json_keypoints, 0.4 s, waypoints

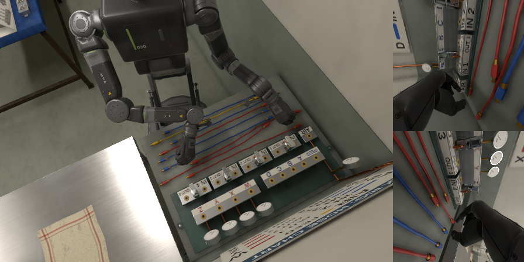R 471 23 68, 16 -70 -69, 98 22 1, 11, tips 15 29 124, 16 65 126, 6 43 74, -10 41 66, -22 40 59. L 356 548 68, -3 72 -69, -100 -5 0, 11, tips 16 -29 124, 15 -65 126, 6 -43 74, -10 -40 66, -21 -39 60. Base. Camera 760 129 1076, -38 -1 -93, 14 99 -7
{"right": {"points": [451.2, 107.8, 150.6, 455.7, 19.9, 67.6, 485.5, 26.6, 67.7], "thumb": [14.8, 28.7, 124.5], "index": [15.5, 65.1, 125.7], "middle": [6.5, 43.3, 74.1], "ring": [-9.8, 40.7, 65.7], "little": [-21.7, 39.5, 59.3]}, "left": {"points": [360.5, 461.4, 151.3, 341.1, 547.1, 68.2, 371.6, 548.7, 68.3], "thumb": [15.5, -28.7, 124.0], "index": [15.3, -65.1, 125.8], "middle": [6.3, -43.3, 74.2], "ring": [-10.2, -39.9, 65.7], "little": [-21.3, -38.7, 59.5]}, "base": [0.0, 0.0, 0.000]}

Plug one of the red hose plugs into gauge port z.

{"right": {"points": [452.9, 112.8, 149.4, 457.2, 24.5, 66.8, 487.1, 31.2, 66.9], "thumb": [15.0, 28.9, 124.7], "index": [15.4, 65.1, 125.7], "middle": [6.4, 43.4, 73.7], "ring": [-9.9, 40.7, 65.8], "little": [-21.5, 39.6, 59.4]}, "left": {"points": [362.0, 466.5, 148.5, 342.6, 551.8, 65.0, 372.8, 553.4, 65.0], "thumb": [15.4, -28.7, 124.0], "index": [15.2, -64.9, 125.8], "middle": [6.2, -43.3, 73.9], "ring": [-10.4, -40.0, 65.2], "little": [-20.8, -38.8, 58.9]}, "base": [7.8, 27.6, 0.100]}
